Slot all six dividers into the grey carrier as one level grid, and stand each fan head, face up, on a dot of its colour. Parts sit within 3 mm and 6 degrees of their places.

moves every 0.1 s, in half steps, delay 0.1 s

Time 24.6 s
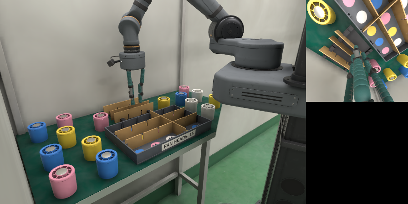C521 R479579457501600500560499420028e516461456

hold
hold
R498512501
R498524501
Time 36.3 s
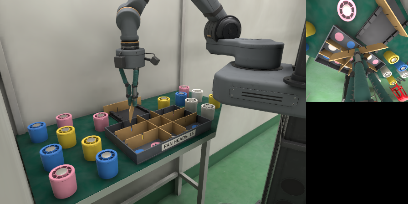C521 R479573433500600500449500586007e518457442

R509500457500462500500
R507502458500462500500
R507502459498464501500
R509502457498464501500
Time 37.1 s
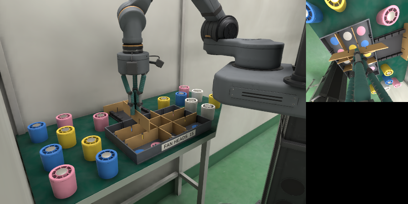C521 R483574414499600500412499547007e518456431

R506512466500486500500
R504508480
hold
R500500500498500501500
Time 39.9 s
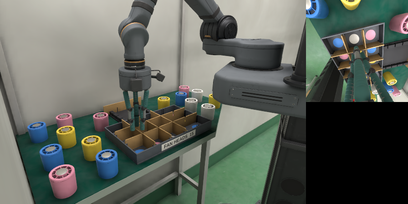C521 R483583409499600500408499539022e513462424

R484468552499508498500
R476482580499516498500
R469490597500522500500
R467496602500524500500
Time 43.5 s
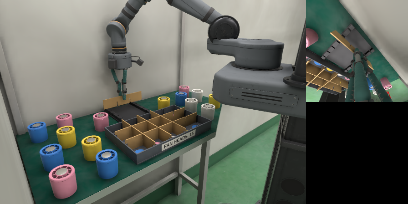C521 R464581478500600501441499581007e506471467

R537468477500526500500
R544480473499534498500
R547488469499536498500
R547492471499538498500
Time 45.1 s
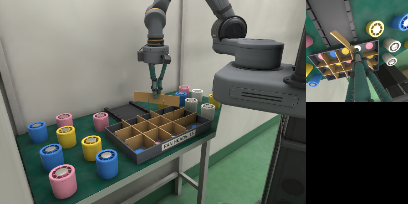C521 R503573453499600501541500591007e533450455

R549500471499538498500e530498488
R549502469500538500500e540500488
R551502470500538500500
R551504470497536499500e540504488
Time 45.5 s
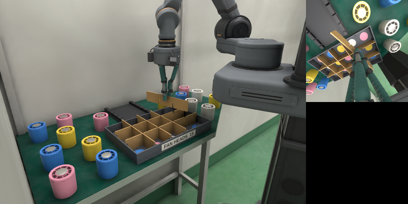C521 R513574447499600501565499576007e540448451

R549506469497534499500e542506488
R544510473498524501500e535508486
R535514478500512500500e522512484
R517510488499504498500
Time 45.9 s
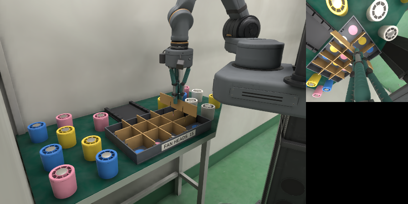C521 R523575441499600501579500561007e549449448

R505504496
hold
hold
R500514500
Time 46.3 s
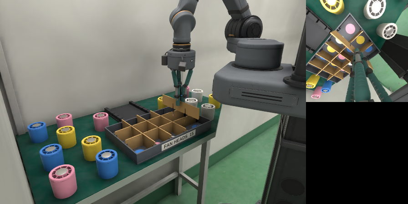C521 R524576440500600500580500560007e550450447

R499528498
R499536498
R500538500
R500538500
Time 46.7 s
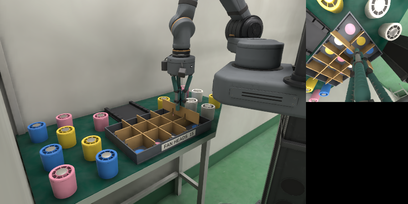C521 R524582439501600501580499560007e545453445

R500536500
R500530500
R500522500
R500510500
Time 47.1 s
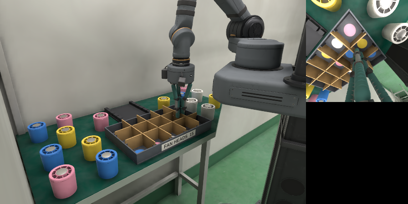C521 R524590440500600501580499560007e540459444

hold
hold
R500502500500500500515
hold
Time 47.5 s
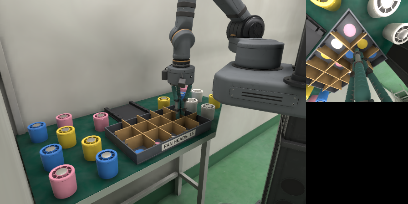C521 R524590439500600500580500560007e539460443

hold
R498500501
hold
hold
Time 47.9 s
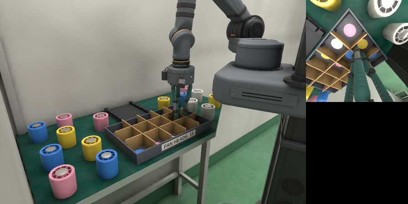C521 R524591440500600500580500560022e539460443

R500488500
R500470500
R501454502
R502444506
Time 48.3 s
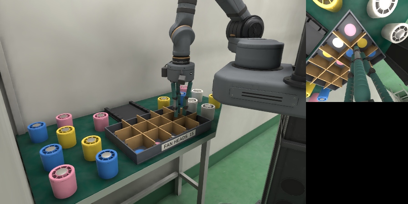C521 R524586440500600500580500560022e541458444

R506448525500500500540
R514462559500500500540e553478543
R519478587499500498540e546490554
R522488602500500500540e540500556
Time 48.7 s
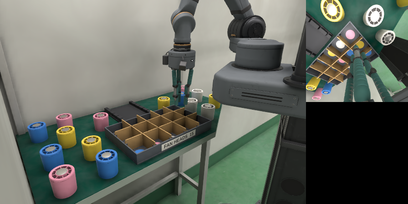C521 R526577448500600500580500560032e551450450

R521496607500500500536e538500557
R522498609
R523500611
R523500611
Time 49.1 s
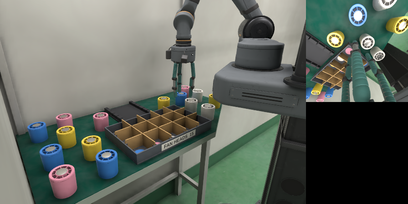C521 R531575471500600499580501560067e559450463

R523502611
R522502609
R520502609
R521500611
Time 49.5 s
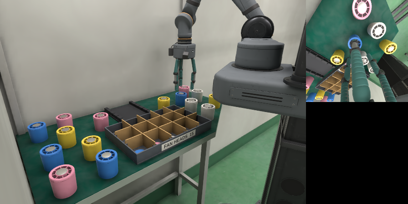C521 R536575494500600499580501560072e563452476

R522502609
R521506607
R517510589
R511514564
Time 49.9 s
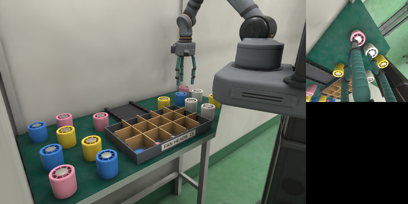C521 R541576517500600499580500560072e566457488

R504512537
hold
hold
hold
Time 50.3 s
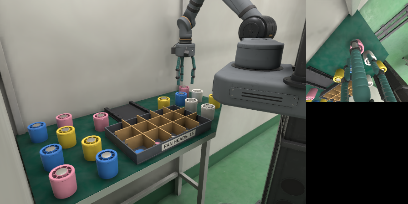C521 R542578524500600500580500560072e566460494

R500500500500500500500
hold
hold
R500508500
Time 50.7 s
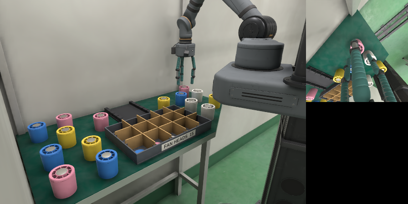C521 R542578524500600500580500560072e566460494

R502516499
R502522499
R502522499
R502524499e500518506
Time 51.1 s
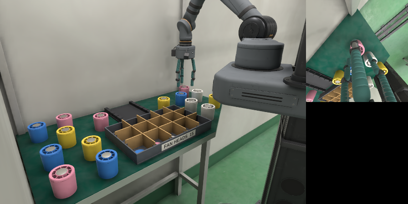C521 R542581524500600500580500560072e565461495

R500524500500500500479
R500518500
hold
hold
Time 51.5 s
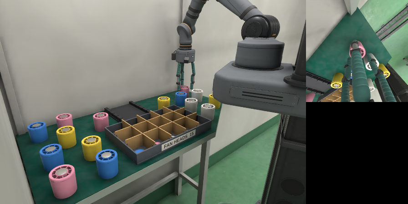C521 R543586524501600500580500560062e564465497

hold
hold
R500498500
R500482500501500502493
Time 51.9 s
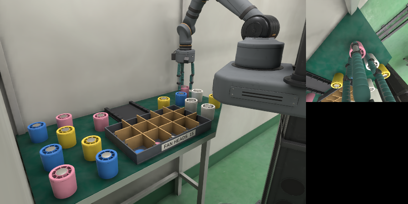C521 R542586524500600500580500560056e564465497

R499462498501500502504
R499444492500500500500
R496438482
R488444464
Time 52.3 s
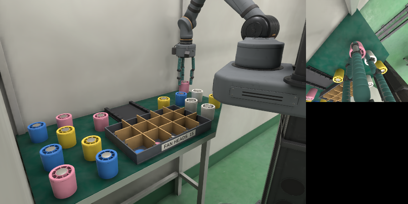C521 R542577523499600501580500560056e567460493

R479454444
R474468422
R471480407
R467490401
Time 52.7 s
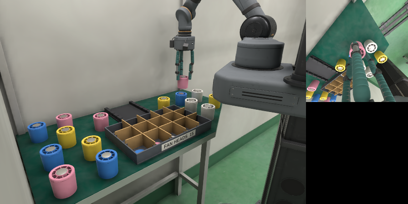C521 R538568509500600501580500560056e568452483

R466496400
R466500400
R468500399e487496454
R468500399e485498455
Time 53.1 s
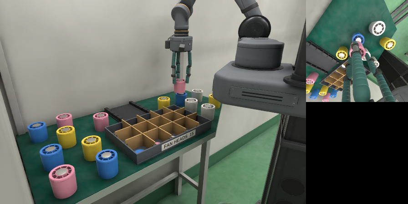C521 R530567488500600501580500560056e564448472

R468500399
R467500401
R467500410
R476500430
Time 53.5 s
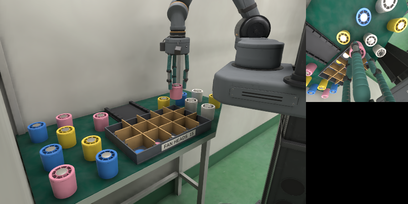C521 R523567466500600501580500560056e560447462

R484500453
R492500477
hold
hold
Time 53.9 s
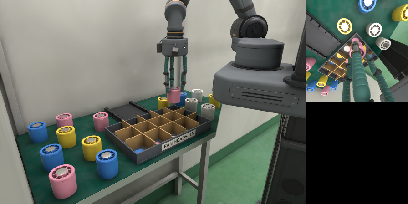C521 R520567458500600500580500560056e557447457

hold
hold
R501520502
R499542503
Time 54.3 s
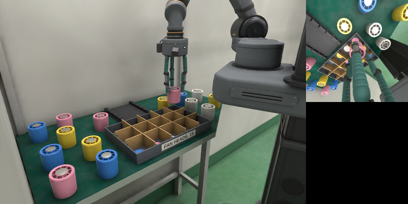C521 R520567458499600500580501560056e557447458

R499558503
R501564502
R503558501
R502544499
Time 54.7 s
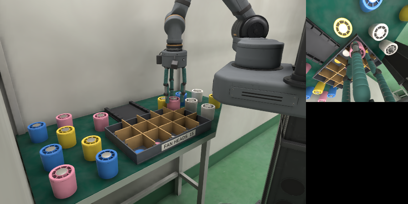C521 R520580458500600500580500560056e548453458

R500524500
hold
hold
R500500500500500500510
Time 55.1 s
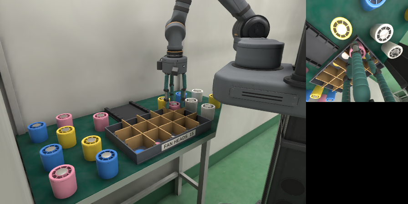C521 R520585458499600500580501560056e544457458

R500500500500500500508
hold
hold
R500498500
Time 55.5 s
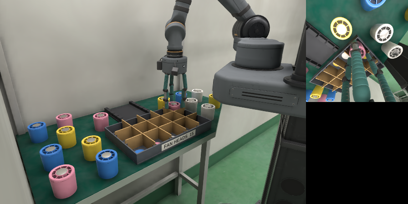C521 R520585458499600499580501560064e544457458

R500486500
R498472501
R494464508
R490464520500500500508
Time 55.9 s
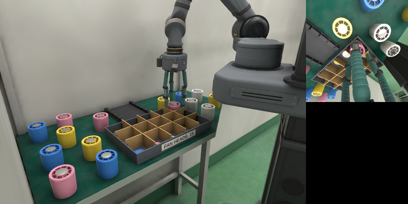C521 R520581458499600500580501560064e546455458

R479474545
R472486567
R468496574
R469504570502500499500
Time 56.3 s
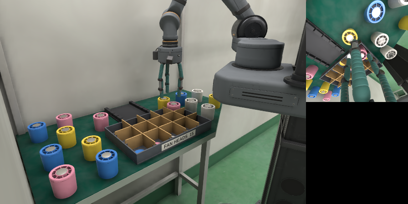C521 R515576469499600499580501560072e548453463

R477512550
R486514532502500499500
R494510515
hold
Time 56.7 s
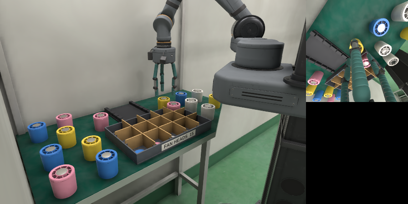C521 R511578479500600499580500560072e544456470

hold
hold
R499508498
R499516498
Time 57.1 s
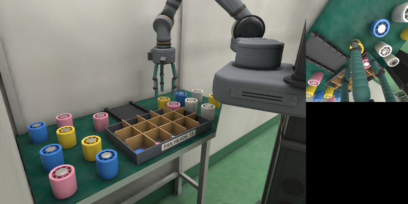C521 R511578479500600500580500560072e544457470

R499522498
R501522497
R499524498
R500524500500500500479
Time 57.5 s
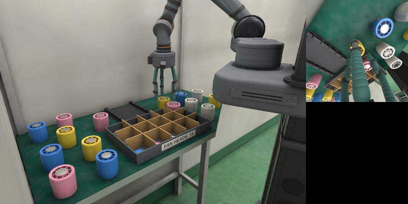C521 R511583479500600500580500560072e541459470

R500516500
R500508500
R500502500
hold
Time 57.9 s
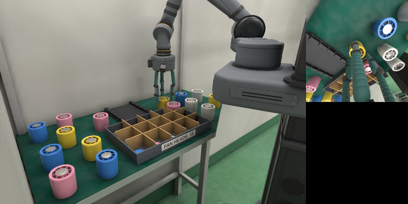C521 R511586479500600500580500560057e539461471

hold
R500496500
R500482500500500500493e518492496
R500464500500500500504
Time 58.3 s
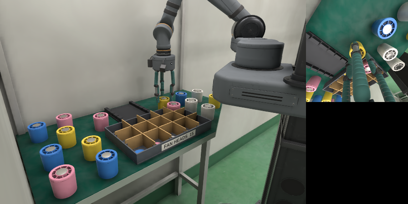C521 R511585479500600500580500560056e539461471

R503440497500502500500
R506424492500504500500
R512428479500508500500
R519446464500508500500
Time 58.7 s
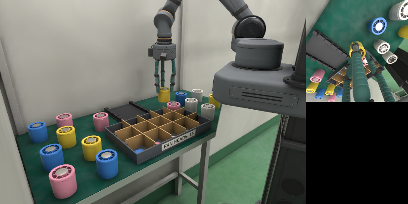C521 R512572477499600500581500559056e547454468

R530470445500508500500
R540490430499510498500
R547498421497512499500
R548500416497512499500
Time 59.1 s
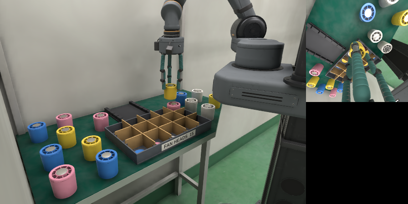C521 R519566465499600501585500553056e556448462

R548500418497510499500
R544502424497510499500
R533502442
R523502461
